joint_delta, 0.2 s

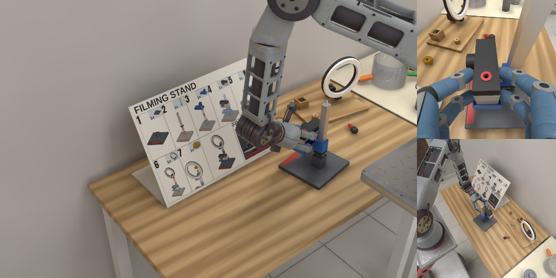R joints -37 64 111 122 -59 83, 595 74 118, 12 -83 -55, -99 -15 2, 30, tips 18 -23 146, 18 23 146, -18 24 146, -18 -24 146. Torso joints 554. Camera -223 996 1030, 65 -47 -60, -60 -80 -2

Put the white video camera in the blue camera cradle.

R499500500500500501501t500499500i500501500m500501500r500499500
